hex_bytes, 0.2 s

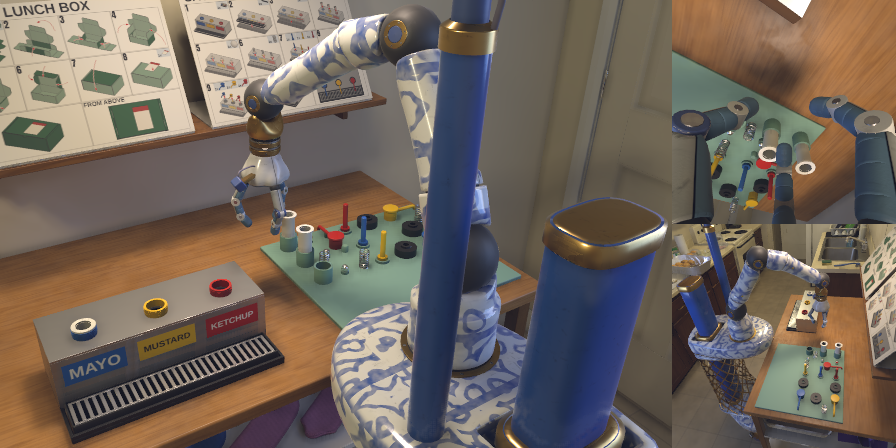R -130 627 1175, -2 100 0, -53 -1 85, 56, tips 0 -36 147, 31 18 147, -31 18 146. Base. Camera 790, 1 47 88, 100 -2 0

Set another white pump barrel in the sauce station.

5CE8B68148128037FB9B8800800800800800800800800800800800800
